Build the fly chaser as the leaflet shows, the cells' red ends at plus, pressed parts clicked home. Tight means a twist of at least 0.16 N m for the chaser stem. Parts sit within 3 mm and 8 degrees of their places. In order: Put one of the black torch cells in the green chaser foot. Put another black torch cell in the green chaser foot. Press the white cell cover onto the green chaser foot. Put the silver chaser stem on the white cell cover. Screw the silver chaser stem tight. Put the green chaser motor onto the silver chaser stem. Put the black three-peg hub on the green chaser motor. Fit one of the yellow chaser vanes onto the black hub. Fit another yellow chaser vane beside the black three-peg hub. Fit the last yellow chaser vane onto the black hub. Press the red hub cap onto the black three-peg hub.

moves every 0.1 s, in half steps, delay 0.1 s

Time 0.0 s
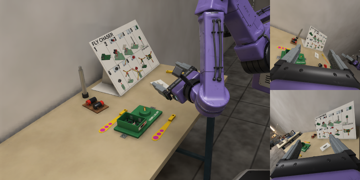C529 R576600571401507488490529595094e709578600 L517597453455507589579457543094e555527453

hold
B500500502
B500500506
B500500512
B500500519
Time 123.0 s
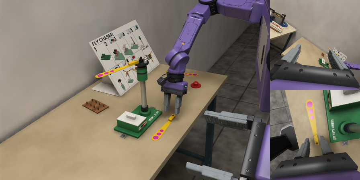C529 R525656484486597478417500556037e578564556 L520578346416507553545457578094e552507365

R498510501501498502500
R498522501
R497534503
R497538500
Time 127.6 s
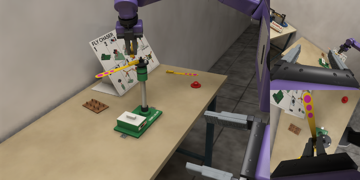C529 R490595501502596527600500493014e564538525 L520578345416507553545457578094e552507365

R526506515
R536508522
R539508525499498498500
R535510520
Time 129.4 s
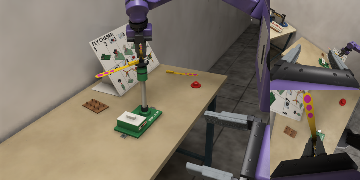C529 R499600506502597526600500494014e569539535 L520578345416507553545457578094e552507365

hold
hold
R500504500500500500512
R501502502
R501500502
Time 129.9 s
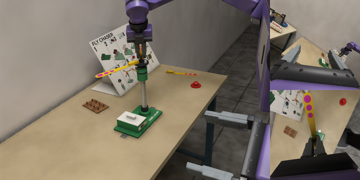C529 R499601506502597526600500494026e569539536 L520579345416507553545457578094e552507365

hold
hold
hold
hold
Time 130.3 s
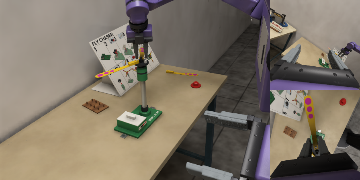C529 R499601507502597526600500494026e569539536 L520578345416507553545457578094e552507365

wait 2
R500482500
R503464503
R513454525500490503500
R528458555498480504500
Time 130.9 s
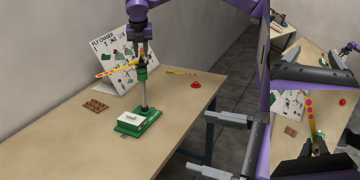C529 R499598507502597526600500494026e570538535 L520578346416507553545457578094e552507365

R546472592499470506500
R560486619501462507504
R568502631501458507500
R571518631502456506500
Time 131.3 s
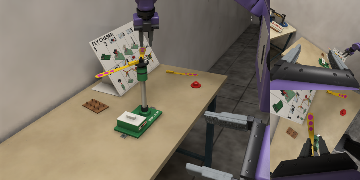C529 R507593523492596525599504514030e587535553 L520579345416507553546457578094e552507365

R568536628504456505500
R566554622505456503504
R559574615505458503500
R553590607507458502500
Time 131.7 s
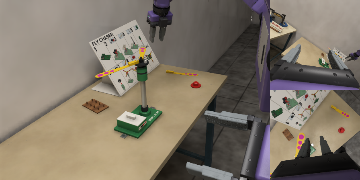C529 R519599546482595524591507540034e608543567 L520578345416507553546457578094e552507365

R547604599507458502500
R541612593507456502504
R537614591508456501500
R534614594508458501500
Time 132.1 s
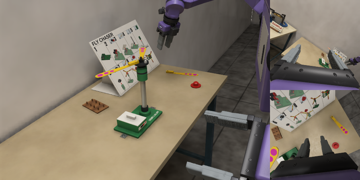C529 R527618563475594522577506563038e623556573 L520578346416507553546457578094e552507365

R535610598510458502500
R536606603508458504500
R536598603508458504500
R535590601508462504500
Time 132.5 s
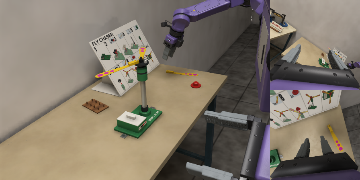C529 R532635578469593519561504579038e630563574 L520578346416507553546457578094e552507365

R530578589508466504500
R525564573507472502500
R515548550504480502500
R509534529504488502500
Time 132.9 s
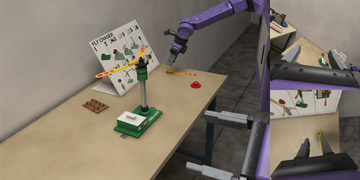C529 R538650594464592516542501591038e634568574 L520578346416507553546457578094e552507365

R504518515
R502508506
hold
hold
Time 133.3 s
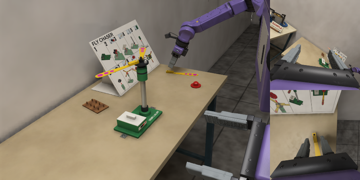C529 R539654598462591516537499593038e634568574 L520578346416507553545457578094e552507365

hold
R494510499
R492522499498498501500
R492536499
R493542501
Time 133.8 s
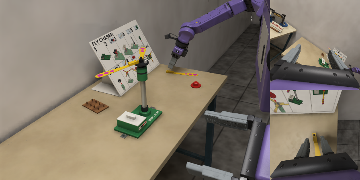C529 R538656598462591515537500593038e632568574 L520578346416507553545457578094e552507365

R497538500
R499528498
R499514498
R500506500
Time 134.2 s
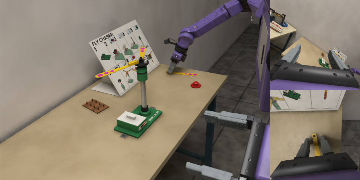C529 R537663598462591515536500593038e627568574 L520578346416507553545457578094e552507365

hold
R500500500500500500462
hold
hold
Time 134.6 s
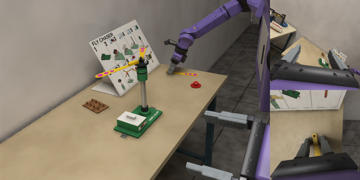C529 R537664598462591515536500593016e627568574 L520578346416507553545457578094e552507365

hold
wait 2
R498484494
R494468484500502500500
R485448458
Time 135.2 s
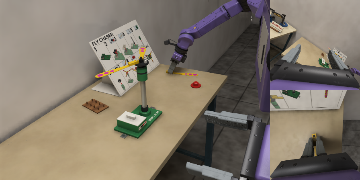C529 R537662597462591515536500593014e628568574 L520578346416507553545457578094e552507365

R478436430500504500500
R471424407500506500500
R468416394499508498500
R467408389499508498500
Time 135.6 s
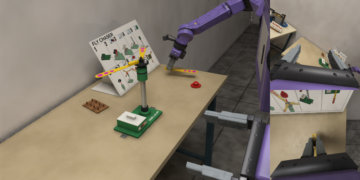C529 R534653587462591516538500592014e631566574 L520578346416507553545457578094e552507365

R469404391499508498500
R471400394500506500500
R474394397500506500500
R476392400499506498500e461460494
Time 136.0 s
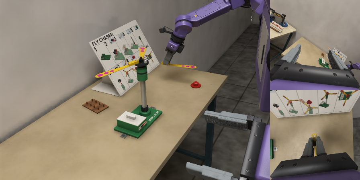C529 R528633566463591517543500590014e627560574 L520578346416507553545457578094e552507365

R477388404499508498500
R477388404
R479388403500506500500
R478392399500506500500
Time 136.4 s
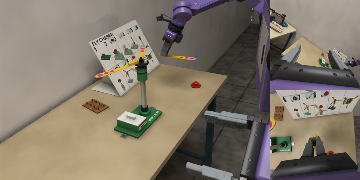C529 R524614549464591519547500588014e619551571 L520578346416507553545457578094e552507365

R474398394500506500500
R469412385499506498500
R463428377499506498500
R456448370500506500500
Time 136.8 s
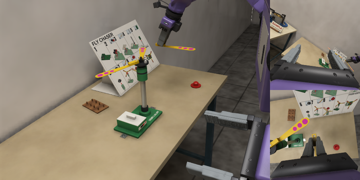C529 R519596530465591521550500586014e606538564 L520578346416507553545457578094e552507365

R452464365500506500500
R454482367
R454494374498504501500
R460504393498504501500
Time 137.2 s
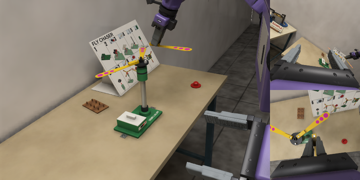C529 R511590507466591522554499584014e588530550 L520579345416507553545457578094e552507365

R467512413
R475518442498502501500
R486522468
R494516487
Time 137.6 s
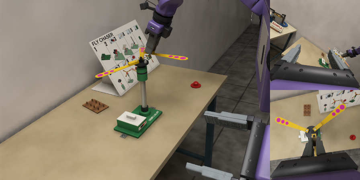C529 R506592493467591523555499583014e580530542 L520579345416507553545457578094e552507365

hold
R500502500
hold
hold
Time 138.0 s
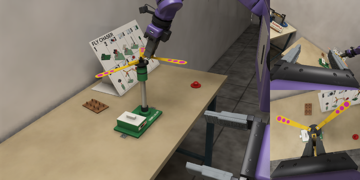C529 R505594491466591522555500583014e579530541 L520578345416507553545457578094e552507365

R500502500
R501506502
R501510502
R500512500
R500512500
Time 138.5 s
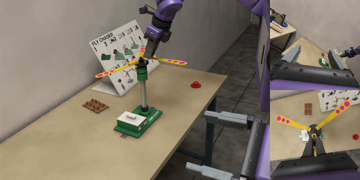C529 R505595491466591522555500583014e578531541 L520578346416507553545457578094e552507365

R502510499
R500510500
R500510500
R500512500
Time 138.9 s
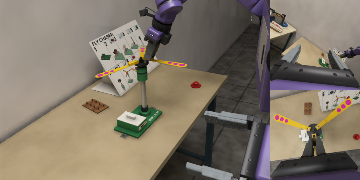C529 R505597491466591522555500583014e578532541 L520578345416507553545457578094e552507365

R500512500
R500512500
R500512500
R500512500
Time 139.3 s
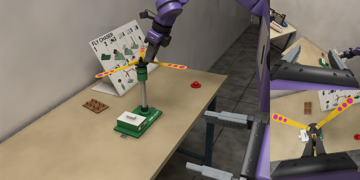C529 R505599491466591522555500583014e577532542 L520578345416507553545457578094e552507365

R500510500
R500508500
hold
hold
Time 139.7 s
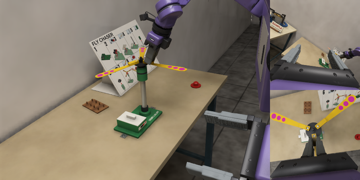C529 R505601491466591523555500583014e577533542 L520578345416507553546457578094e552507365

hold
R500502500499500498512
R500500500
hold
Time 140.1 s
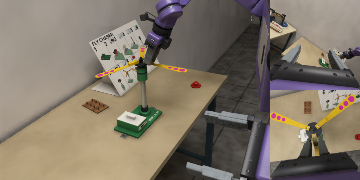C529 R505601491466591522555500583026e577533542 L520579345416507553545457578094e552507365

hold
hold
hold
hold
R501482502
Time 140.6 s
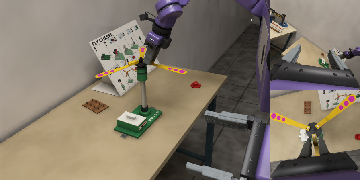C529 R505601491466592522555500583026e577533542 L520578345416507553545457578094e552507365

R504464505
R521446519
R543444539500502500504
R570458572499502498500
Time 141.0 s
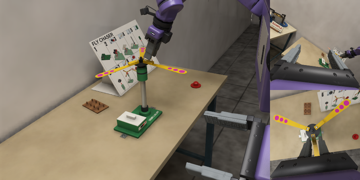C529 R508593494466591522556500583029e582530544 L520579345416507553545457578094e552507365

R588480596497502497506
R592518610
R588550611499502496505
R577582605
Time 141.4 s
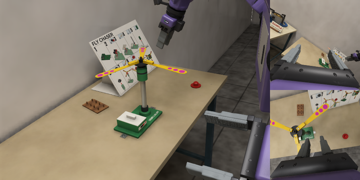C529 R522592509467592521556501583040e595531555 L520578346416507553546457578094e552507365

R568600597499502496504
R563614588
R564620582500502497505
R567620580500502497500
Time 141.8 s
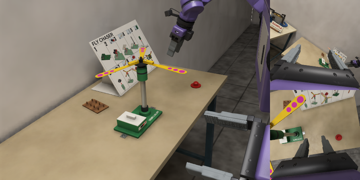C529 R533610526469593521557501582049e612543568 L520579345416507553546457578094e552507365

R570618577
R576614575
R581610575
R584604573500502497500
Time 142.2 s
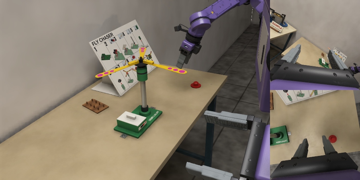C529 R547632542469593521557501582049e634563573 L520579346416507553546457578094e552507365

R585596567
R577582558e621594454
R567568549e598566452
R545552535
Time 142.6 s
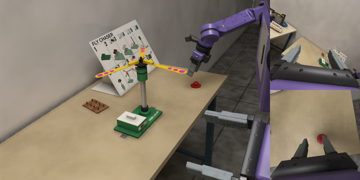C529 R561648552470593520558501582049e656581566 L520578346416507553546457578094e552507365

R528540521
R511522509
hold
hold
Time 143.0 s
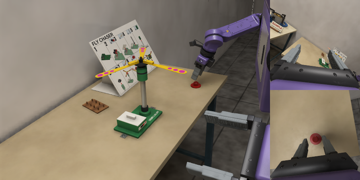C529 R564653555471593521558500582049e660583564 L520578346416507553545457578094e552508365

hold
R498512501
R494526502
R494540502
R497546503
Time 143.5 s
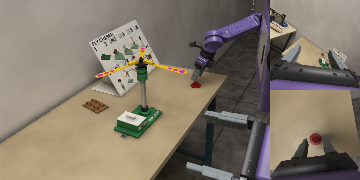C529 R564655555471593521558500581049e657582566 L520578345416507553546457578094e552508365

R498540501
R500530500
R500516500
hold
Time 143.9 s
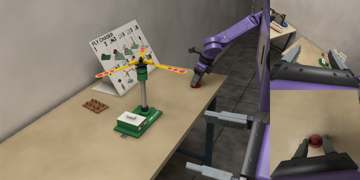C529 R564662555471593521558500581049e654580567 L520578346416507553545457578094e552508365

hold
R502500499500500500460
R502500499500500500460
R500500500500500500472
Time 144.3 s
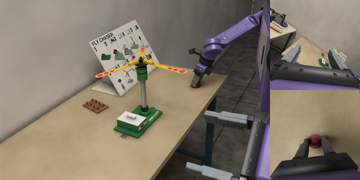C529 R564663555471593521558500581028e654580567 L520578346416507553545457578094e552508365

hold
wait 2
R496484495500498500500
R490466488500496500500
R474444472499490498500
